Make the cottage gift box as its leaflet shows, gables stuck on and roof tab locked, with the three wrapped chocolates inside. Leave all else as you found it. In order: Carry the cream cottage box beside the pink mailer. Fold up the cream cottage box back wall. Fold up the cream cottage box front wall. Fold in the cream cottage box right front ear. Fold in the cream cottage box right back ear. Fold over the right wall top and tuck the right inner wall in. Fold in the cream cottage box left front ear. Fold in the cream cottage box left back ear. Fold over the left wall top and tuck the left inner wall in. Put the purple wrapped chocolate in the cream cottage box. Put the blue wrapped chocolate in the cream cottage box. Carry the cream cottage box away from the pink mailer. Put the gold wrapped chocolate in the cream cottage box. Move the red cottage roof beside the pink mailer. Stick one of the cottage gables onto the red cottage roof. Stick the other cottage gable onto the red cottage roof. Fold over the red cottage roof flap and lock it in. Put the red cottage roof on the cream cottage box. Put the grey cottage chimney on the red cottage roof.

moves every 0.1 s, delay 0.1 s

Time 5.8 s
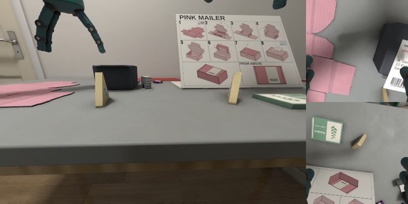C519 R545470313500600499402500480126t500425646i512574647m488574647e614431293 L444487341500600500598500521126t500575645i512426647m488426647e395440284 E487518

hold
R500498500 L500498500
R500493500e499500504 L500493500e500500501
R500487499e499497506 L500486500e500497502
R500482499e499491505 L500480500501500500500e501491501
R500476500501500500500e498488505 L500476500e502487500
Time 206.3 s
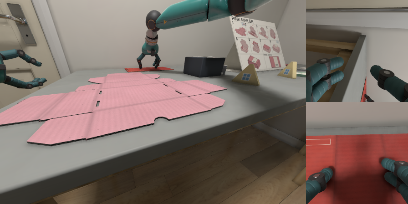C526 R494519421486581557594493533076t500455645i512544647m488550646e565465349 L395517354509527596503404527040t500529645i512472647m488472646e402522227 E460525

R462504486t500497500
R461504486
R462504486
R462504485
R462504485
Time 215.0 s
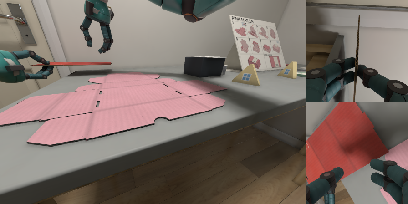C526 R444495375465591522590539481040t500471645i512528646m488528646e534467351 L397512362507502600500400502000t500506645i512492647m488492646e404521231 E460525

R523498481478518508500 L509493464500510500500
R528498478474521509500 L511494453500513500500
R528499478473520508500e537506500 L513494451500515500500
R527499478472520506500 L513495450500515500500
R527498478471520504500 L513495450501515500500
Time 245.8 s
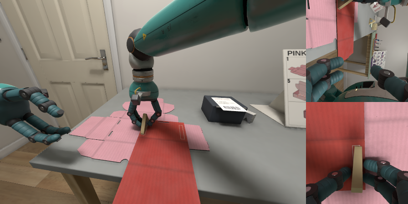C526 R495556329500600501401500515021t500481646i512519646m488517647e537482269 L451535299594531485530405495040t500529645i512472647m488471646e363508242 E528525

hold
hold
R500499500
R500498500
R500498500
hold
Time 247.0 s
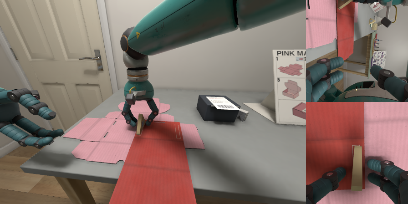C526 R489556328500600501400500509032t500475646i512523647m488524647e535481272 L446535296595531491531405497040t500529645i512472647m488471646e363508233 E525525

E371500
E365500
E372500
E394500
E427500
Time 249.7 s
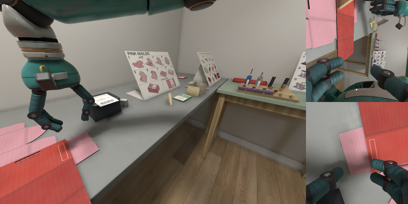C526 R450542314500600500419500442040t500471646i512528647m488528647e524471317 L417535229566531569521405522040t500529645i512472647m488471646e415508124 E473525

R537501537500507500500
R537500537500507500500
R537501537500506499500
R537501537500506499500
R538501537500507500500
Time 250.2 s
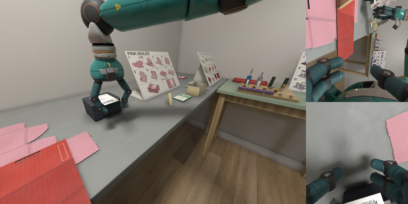C526 R471542334499600500412500452040t500471646i512528647m488528647e544470324 L417535229566531569521405522040t500529645i512472647m488471646e415508124 E473525

R538501537500507500500
R537501538500506500500
R537501537499506500500
R537500537500507500500
R537501537500507499500
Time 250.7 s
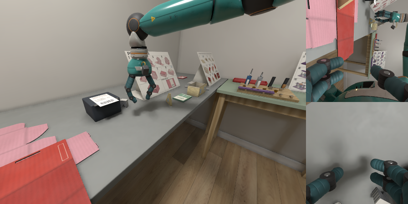C526 R492543354499600499407499463040t500471646i512528647m488528647e560470325 L417535229566531569521405522040t500529645i512472647m488471646e415508125 E473525

R538501537500506499500
R538501537500506500500
R537501537500507500500
R537501537501507500500
R534501534501506500500
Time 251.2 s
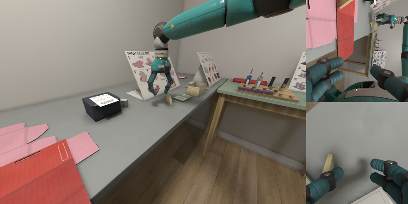C526 R514543374500600499403500475040t500471646i512528647m488528647e567471325 L417535229566531569521405522040t500529645i512472647m488471646e415508125 E473525

R522501521
R507500507500501499500
hold
hold
R504507499
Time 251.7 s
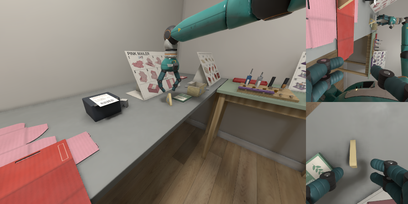C526 R523543384500600499402500481040t500471646i512528647m488528647e567472325 L417535229566531569521405522040t500529645i512472647m488471646e415508125 E473525

R507513498501499501500
R505517498
R502518499
R500518500
R499516500
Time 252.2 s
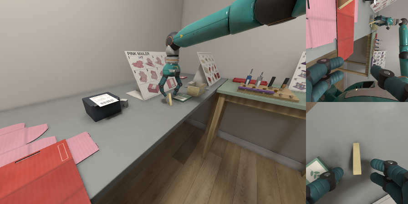C526 R525550383499600500402500480040t500471646i512528647m488528647e569475325 L417535229566531569522405522040t500529645i512472647m488471646e415508125 E473525

R500514500
R500510500
R500505500
hold
hold
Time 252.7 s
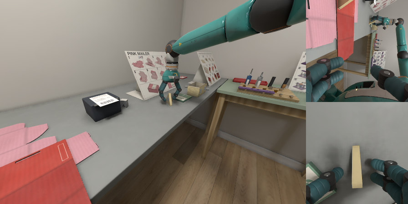C526 R525556383499600500402500480040t500471646i512528647m488528647e568479324 L417535229566531569522405522040t500529645i512472647m488471646e415508125 E473525

R500500500
Rt500505500i500496500m500496500
Ri500495500m500495500
Rt500506500i500495500m500495500
Rt500505500i500495500m500495500
Rt500505500i500495500m500495500
Rt500505500i500495500m500495500
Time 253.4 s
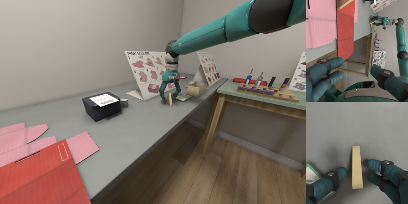C526 R525556383499600500402500480028t500477646i512523647m488522647e568479324 L417535229566531569521405522040t500529645i512472647m488471646e415508125 E473525

Rt500505500i500495500m500495500
Rt500505500i500495500m500495500
Rt500505500i500495500m500495500
Rt500505500i500495500m500495500
Rt500505500i500495500m500495500
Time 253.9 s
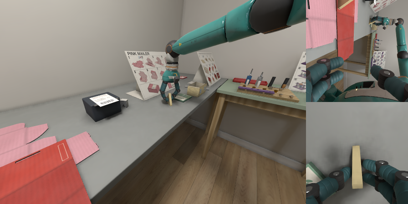C526 R525556383499600500402500480013t500485646i512516647m488515647e568479324 L417535229566531569521405522040t500529645i512472647m488471646e415508125 E473525

Rt500501500i500495500m500494500
Rt500504498i500497499m500497499
Rt500510496i500493497m500493497
Rt500515493i500490495m500490495
Rt500516493i500489495m500489495
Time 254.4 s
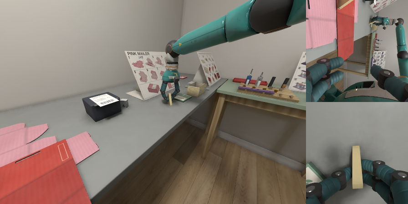C526 R525556383499600500402500480008t500487646i512512647m488512647e568479324 L417535229566531569521405522040t500529645i512472647m488471646e415508125 E473525

Rt500516493i500488495m500488495
hold
hold
E509500
E533500
E564500
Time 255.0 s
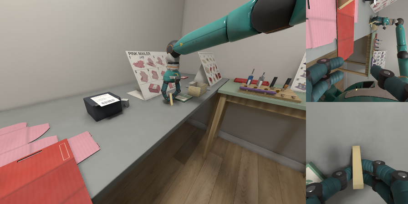C526 R528556382499600500402500482007t500488645i512512646m488512647e570479323 L417535231567531568522405522040t500529645i512472647m488471646e413508126 E474525

E592500
E604500
E596500
E569500
hold
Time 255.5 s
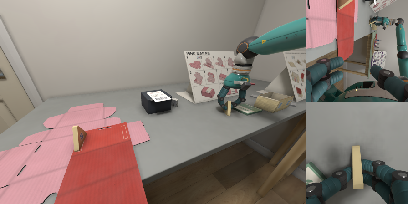C526 R593556353500600500404500529007t500488645i512512646m488512647e604479281 L425535269590531530529405509040t500529645i512472647m488471646e374508178 E501525

hold
hold
hold
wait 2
R500499500
R500491500
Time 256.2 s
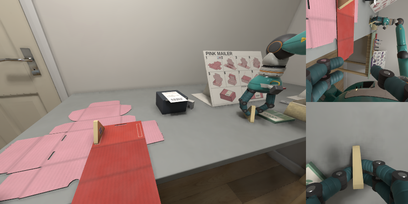C526 R604556344500600500407500537007t500488645i512512646m488512647e608479272 L429535275593531522530405507040t500529645i512472647m488471646e370508189 E506525

R500482500
R498474500
R494471499500499500500
R486475497499498500500
R477481496499496500500
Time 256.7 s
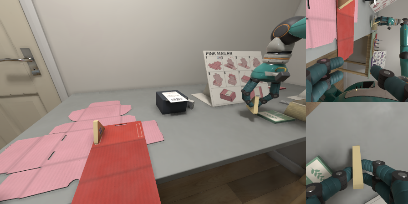C526 R602545344500600501407500536007t500488645i512512646m488512647e610473271 L429535275593531522530405507040t500529645i512472647m488471646e370508189 E506525

R465490495500495500500e498489502
R457496494500494500500
R452500492500493500500
R450502492500492500500
R450503492500493500500
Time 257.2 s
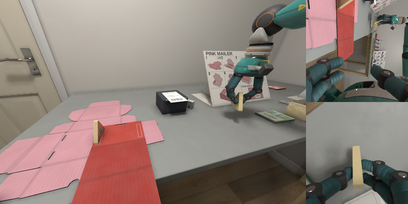C526 R580541341500600500403500525007t500488645i512512646m488512647e608469272 L429535275593531522530405507040t500529645i512472647m488471646e370508189 E506525

R449502492500493501500
R449502492500492501500
R449502492500492500500
R450503492500493500500
R450502492500493500500
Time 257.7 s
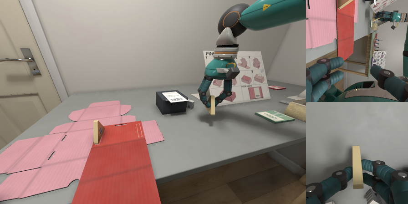C526 R552542337500600501401500511007t500488645i512512646m488512647e599470279 L429535275593531522530405507040t500529645i512472647m488471646e370508189 E506525

R450502492500493500500
R450502492500492501500
R450503492500492501500
R449502492500493500500
R449502492500493500500
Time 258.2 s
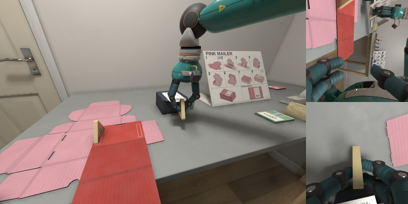C526 R524544333499600501400499497007t500488645i512512646m488512647e584472286 L429535275593531522530405507040t500529645i512472647m488471646e370508189 E506525

R449502491500492500500
R450502491500492500500
R450502492500493500500
R450503492500493501500
R453502492500493501500
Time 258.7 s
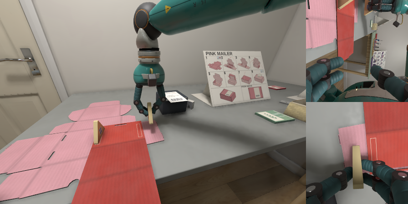C526 R496545329500600500401500483007t500488645i512512646m488512647e562474290 L429535275593531522530405507040t500529645i512472647m488471646e370508189 E506525

R471501495
R490500499501499500500
hold
hold
R501500500
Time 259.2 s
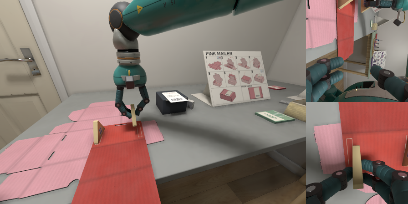C526 R486545328499600501402499478007t500488645i512512646m488512647e550475290 L429535275593531522530405507040t500529645i512472647m488471646e370508189 E506525

hold
R503504499
R507511498
R509516498
R507516499500499500500
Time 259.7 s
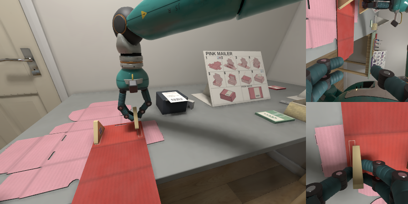C526 R488548327499600501402499478007t500488645i512512646m488512647e552476290 L429535275593531522530405507040t500529645i512472647m488471646e370508189 E506525

R504514499
R502512499
R500510500
R500508501
R500505500
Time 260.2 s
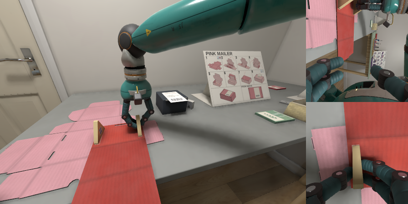C526 R490555327499600501403499477007t500488645i512512646m488512647e553480290 L429535275593531522530405507040t500529645i512472647m488471646e370508189 E506525

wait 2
Rt500511495i500492497m500490496
Rt500504499i500497499m500497499
Rt500499500i500501500m500501500
Rt500498500i500502500m500502500
Rt500497500i500503500m500503500
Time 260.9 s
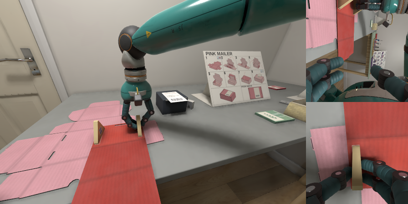C526 R490556327499600501403499477010t500486646i512513647m488513647e553480290 L429535275593531522530405507040t500529645i512472647m488471646e370508189 E506525

Rt500496500i500504500m500504500
Rt500489500i500510500m500510500
Rt500491500
Ri500506500
hold
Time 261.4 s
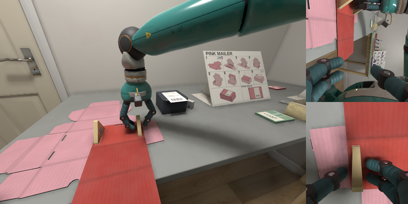C526 R490556326499600501403499477029t500476646i512522647m488522647e553480290 L429535275593531522530405507040t500529645i512472647m488471646e370508189 E506525

hold
R500499500
R500498500
R500498500
hold
hold
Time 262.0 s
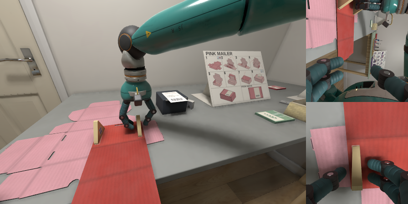C526 R490555326499600501403499477031t500475646i512524647m488524647e553480290 L429535275593531522530405507040t500529645i512472647m488471646e370508189 E506525

R500492500t500496500i500504500m500504500 L523505498499506501500
R500483500t500488500i500512500m500512500 L546509497499511503500
R501476501500498500500t500480500i500520500m500520500 L554509497500513503500
R503474501499495500500t500475500i500525500m500525500 L553510496500513502500
R505475501499488500500t500476500i500524500m500524500 L553510496500513501500
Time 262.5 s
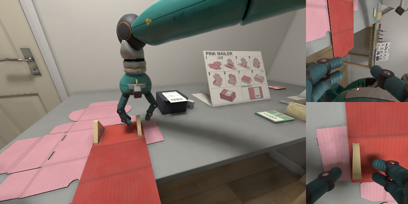C526 R490549327499600501403499476053t500464646i512534647m488534647e554476290 L445538274594534509533406503040t500529645i512472647m488471646e368511198 E506525

R508480502500481500500t500485499 L553510496500513501500
R512486503499472500500m500508499 L552510497500514500500
R515490504499465500500 L553510497499513499500
R517494505499461500500t500499500 L553511497499513498500
R517495504499460500500 L549510497500512498500
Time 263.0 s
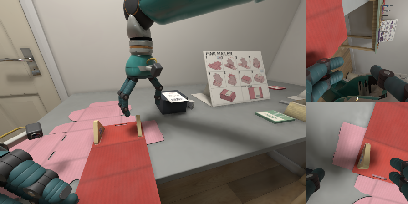C526 R495539328499600499421499438099t500442645i512557647m488557647e559471290 L475543271593533484533406495040t500529645i512472647m488471646e374523221 E506525

R517496504499459501500 L530505498500507499500
R517495504500459501500
R516495504500459501500 L500500500500500500500
R516495505500459501500 L499500500
R517495505499459502500
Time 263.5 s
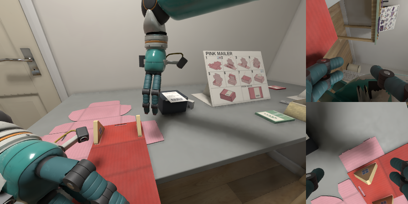C526 R504536330499600497487497401100t500441646i512558647m488558647e566470290 L488546270591531473530405492040t500529645i512472647m488471646e382531232 E506525

R518495505499459502500
R517495504500460502500
R517495504500460502500
R517495504500459502500
R517495505500459502500
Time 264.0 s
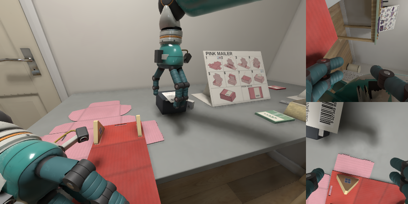C526 R514533332498600495559497420100t500441646i512558647m488558647e573469289 L488546270591531474530405492040t500529645i512472647m488471646e382531232 E506525

R517495505500459502500
R517495505500459503500
R517495504500459503500
R517495504500459503500
R516495504500459503500
